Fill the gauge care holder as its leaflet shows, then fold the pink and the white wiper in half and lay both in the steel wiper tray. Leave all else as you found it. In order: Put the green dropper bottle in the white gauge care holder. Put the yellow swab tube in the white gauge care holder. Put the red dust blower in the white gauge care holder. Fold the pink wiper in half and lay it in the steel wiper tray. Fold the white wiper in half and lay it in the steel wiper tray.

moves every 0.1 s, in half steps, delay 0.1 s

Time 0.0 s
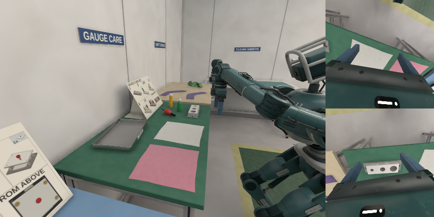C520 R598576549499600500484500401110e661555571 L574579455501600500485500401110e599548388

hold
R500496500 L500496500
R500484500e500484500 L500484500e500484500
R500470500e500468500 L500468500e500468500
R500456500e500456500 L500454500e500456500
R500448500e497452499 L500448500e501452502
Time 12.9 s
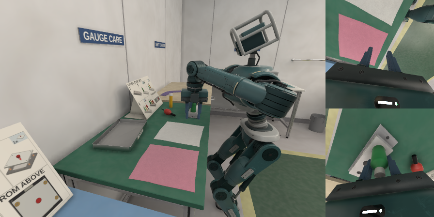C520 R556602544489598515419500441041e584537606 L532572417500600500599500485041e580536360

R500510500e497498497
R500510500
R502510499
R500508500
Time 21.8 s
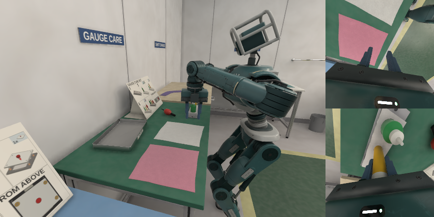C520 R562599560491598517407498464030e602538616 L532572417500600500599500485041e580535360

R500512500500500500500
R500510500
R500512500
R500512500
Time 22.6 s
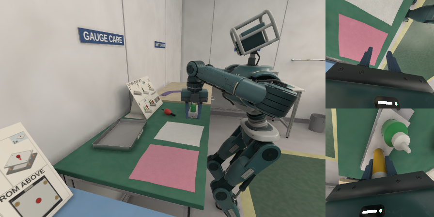C520 R562603560491598517407498464030e602540616 L532572417500600500599500485041e580535360

R500506500
R500506500
hold
hold
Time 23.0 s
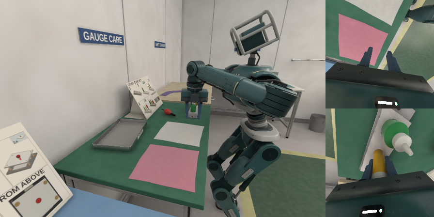C520 R562605560491598517407498464030e601540616 L532572417500600500599500485041e580535360

hold
R500500500500500500518
hold
hold
hold
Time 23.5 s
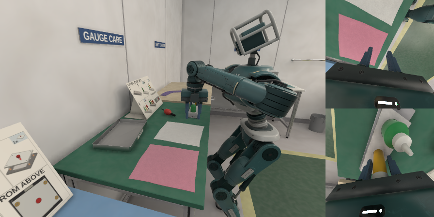C520 R562605560491598517407498464046e601540616 L532572417500600500599500485041e580535360

R501490497
R503466495e499482498
R504438492e501470497
R505414490e501464496
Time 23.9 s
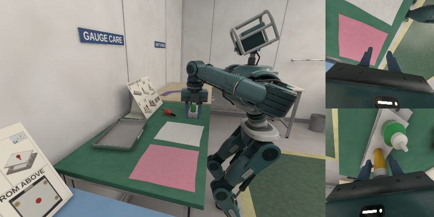C520 R562600559491598517407498464048e601539616 L532572417500600500599500485041e580535360

R500408487497496497532e501464496
R484416488489488491500e501470496
R461438489481480485500e491482492
R436466491478476482500e476492489
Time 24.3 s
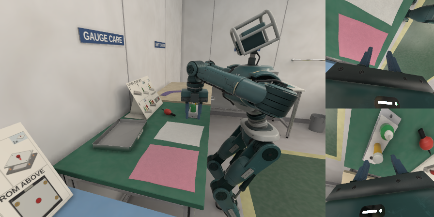C520 R560582557494599512409499459066e602532615 L532573417500600500599500485041e580535360

R421488489477476480500
R415498489477476480500
R410500488476476482500
R411502490476476482500
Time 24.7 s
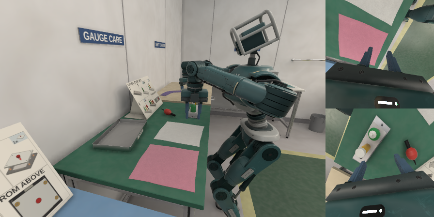C520 R546579555506600497416503445080e594531611 L532572417500600500599500485041e580535360

R411504490476476482500
R407510491478478484500
R407522491481480485500
R409542491481482487500e425522429
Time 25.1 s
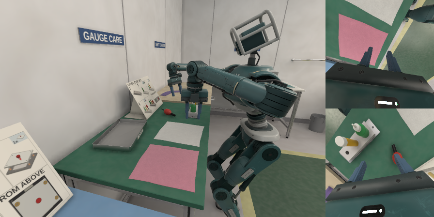C520 R525580553523595480429503430080e579534602 L532572417500600500599500485041e580535360

R416562493487486492500
R425578496492490494500
R441578498497494497500
R455568497497496499500
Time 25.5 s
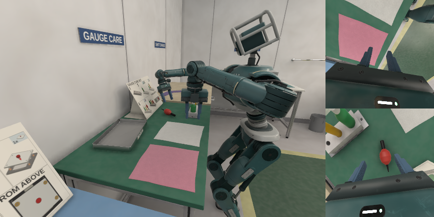C520 R510591551531592474435500424080e565540587 L532572417500600500599500485041e580535360

R470548499
R485524500
R494508502
R498500501
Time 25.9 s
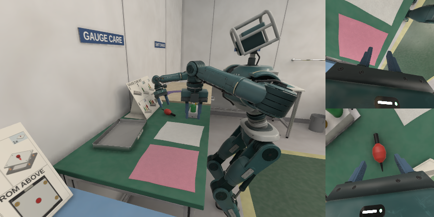C520 R503601551532591473437500423080e559546578 L532572417500600500599500485041e580535360

hold
hold
hold
R511518495
R519540488
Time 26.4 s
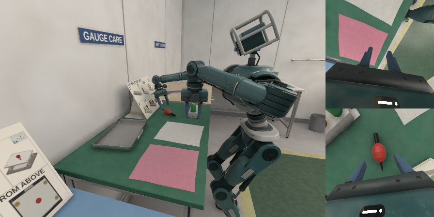C520 R503602551532591474437500423080e559546578 L532572417500600500599500485041e580535360

R524558484
R522562485
R519554486
R512542492
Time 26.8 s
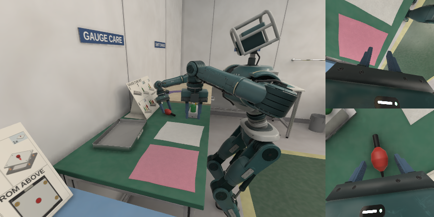C520 R508613547532591474437500423080e561551581 L532572417500600500599500485041e580535360

R507524496
hold
hold
R500498500500500500460
R500498500500500500460
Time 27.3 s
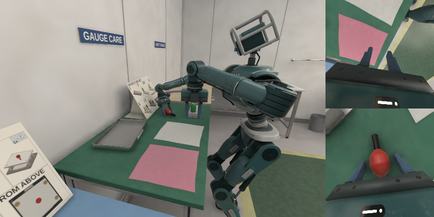C520 R509618547532591474437500423080e562554582 L532572417500600500599500485041e580535360

R500500500500500500460
R500500500500500500460
R500500500500500500460
R500500500500500500460
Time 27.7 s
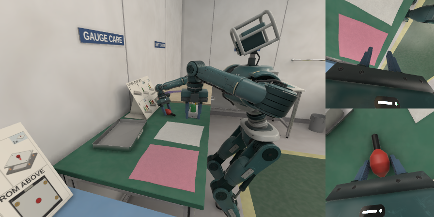C520 R509617547532591474437500423054e562554582 L532572417500600500599500485041e580535360

R500500500500500500490
R500500500500500500490
R500500500500500500490
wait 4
R500476500503508497500
R500450500504516492500
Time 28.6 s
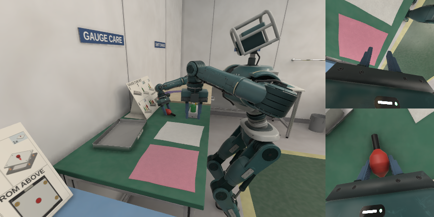C520 R509617547532591474436500423048e562554582 L532572417500600500599500485041e580535360

R502428499507526487500
R504424501508532485500
R509432503507534483500
R514446506507534483500
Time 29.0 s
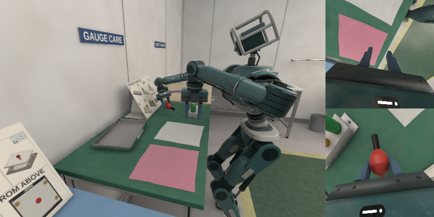C520 R510603547534590472423510437048e562548583 L532573417500600500599500485041e580535360

R521466508507534483500
R524480509507534483500e516484524 Le500500500
R527490513509534482500
R527492513509536482500
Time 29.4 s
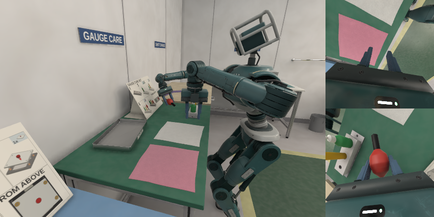C520 R514596548538587467412523459048e565544587 L532572417500600500599500485041e580535360

R528494510507536483500
R526496511508534485500
R527494513508534485500
R527494513507534483500
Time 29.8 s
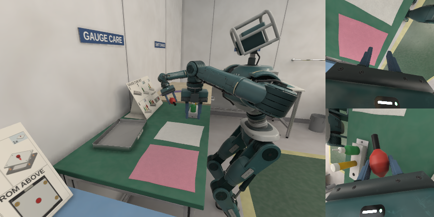C520 R520595551539584463408535484048e569543593 L532572417500600500599500485041e580535360

R529494512507536483500
R526494511509534482500
R526494511507534483500
R526494511507534483500
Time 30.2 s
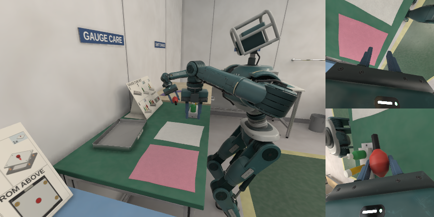C520 R526594553539582458412547509048e575542599 L532572417500600500599500485041e580535360

R526494511508534485500
R524494511510534484500
R527494513509534482500
R527494513507534481500
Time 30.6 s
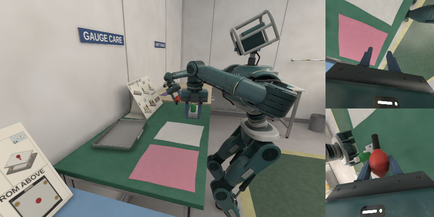C520 R530593555537580454421554531048e581542604 L532572417500600500599500485041e580535360

R524494511507534483500e529486520
R524494511509532482500e529486518
R526494511509532481500
R527494513508532479500
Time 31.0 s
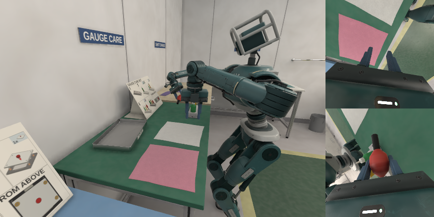C520 R537592558535578449442561553048e587540609 L532573417500600500599500485041e580535360

R527494513508532479500
R527494513510530478500
R527494513509530476500
R527494513509530476500
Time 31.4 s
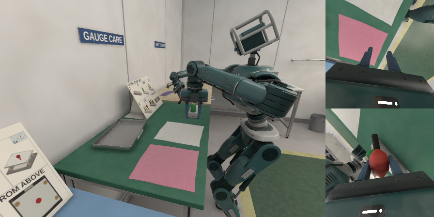C520 R542590560535576446465565568048e593539612 L532572417500600500599500485041e580535360

R526494511507530475500
R526494511507530475500
R526494511509528474500
R526494511509528474500
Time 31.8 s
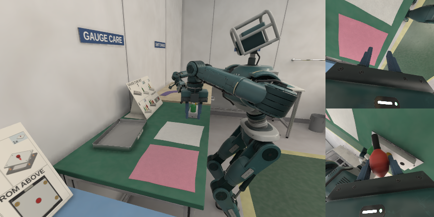C520 R547589562536573442490565575048e598539615 L532572417500600500599500485041e580535360

R524494511507528475500
R524494511506528473500
R524494511508528472500
R526494511508528472500
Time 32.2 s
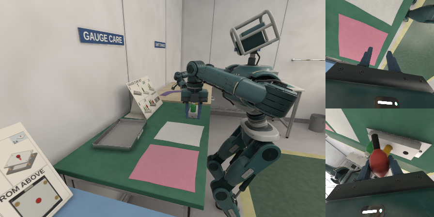C520 R553588565538569438521559578048e604539617 L532572417500600500599500485041e580535360

R526494511509528474500
R524494511507528475500
R524492511507528475500
R524494511507528475500
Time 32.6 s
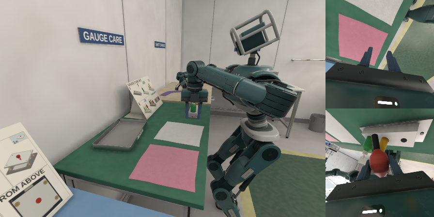C520 R558587567537565434547548574048e610540619 L532572417500600500599500485041e580535360

R524494511509528474500
R524494511509528474500
R524494511508528472500
R524496511506528473500
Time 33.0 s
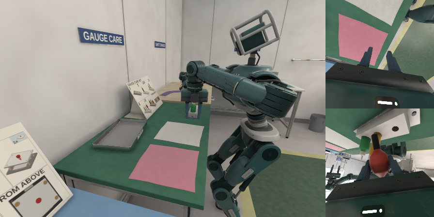C520 R563586569535563430569533564048e617541620 L532573417500600500599500485041e580535360

R522500510506528473500
R519506509507528475500
R514516506509528474500
R512526505507526475500
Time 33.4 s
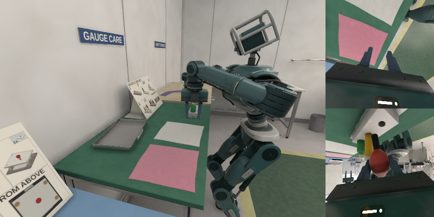C520 R568586571532560426586516549048e623542621 L532572417500600500599500485041e580535360

R505528503506522479500
R503526501504516486500
R500516500504510492500
hold
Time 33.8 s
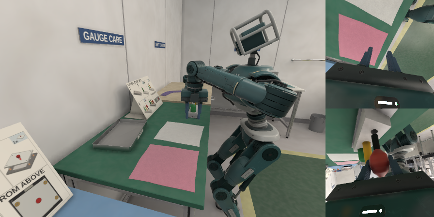C520 R569592572529558424593502537048e626544621 L532572417500600500599500485041e580535360

hold
hold
hold
R501502497
R501506496497500499500
